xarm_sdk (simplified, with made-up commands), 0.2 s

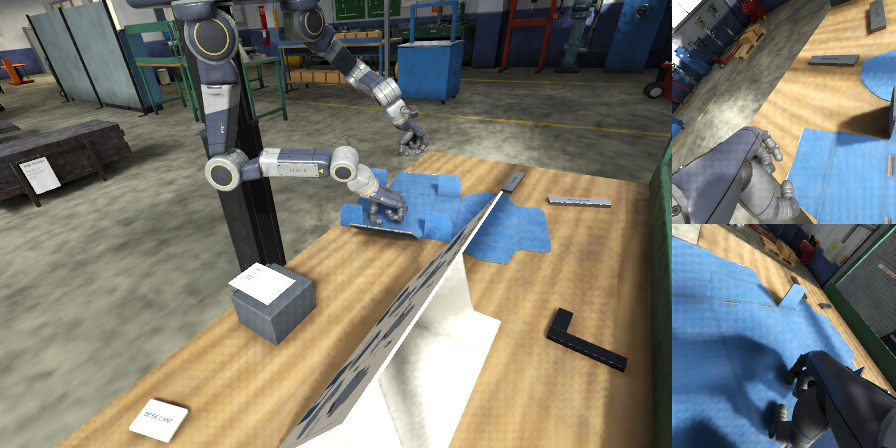R 419 -71 -1, 2 0 -100, 81 58 1, 16, tips 17 25 106, 17 69 107, 6 43 74, -10 41 66, -22 39 59. L 415 239 79, -7 -8 -99, -63 -77 11, 17, tips 17 -24 106, 17 -69 107, 6 -43 75, -10 -40 66, -22 -39 59. Base. Camera 639 -867 521, -37 77 -53, 92 39 -8
right.set_servo_cartesian([419.4, -70.7, -1.5, 179.1, 0.4, 125.5])
right.set_gripper_position(144)
right.move_thumb(16.9, 24.8, 106.4)
right.move_index(17.2, 68.9, 107.4)
right.move_middle(6.3, 43.2, 73.9)
right.move_ring(-9.7, 40.6, 65.6)
right.move_little(-21.6, 39.4, 59.0)
left.set_servo_cartesian([415.5, 239.4, 79.1, 173.8, 0.0, -39.6])
left.set_gripper_position(147)
left.move_thumb(16.7, -24.4, 106.2)
left.move_index(17.1, -68.8, 107.1)
left.move_middle(6.4, -43.4, 74.5)
left.move_ring(-9.9, -40.0, 65.8)
left.move_little(-21.5, -39.4, 59.4)
base.move(0.0, 0.0, 0.0)

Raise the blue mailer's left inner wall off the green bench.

right.set_servo_cartesian([418.0, -71.1, -10.5, 179.8, 0.4, 125.6])
right.set_gripper_position(175)
right.move_thumb(17.9, 23.7, 108.4)
right.move_index(16.1, 74.6, 110.4)
right.move_middle(6.3, 43.2, 74.0)
right.move_ring(-9.7, 40.6, 65.7)
right.move_little(-21.4, 39.4, 59.1)
left.set_servo_cartesian([416.9, 258.5, 43.9, 173.7, 0.0, -39.6])
left.set_gripper_position(144)
left.move_thumb(16.6, -24.3, 106.0)
left.move_index(16.7, -68.9, 107.1)
left.move_middle(6.4, -43.4, 74.6)
left.move_ring(-10.0, -40.0, 65.9)
left.move_little(-21.3, -39.4, 59.5)
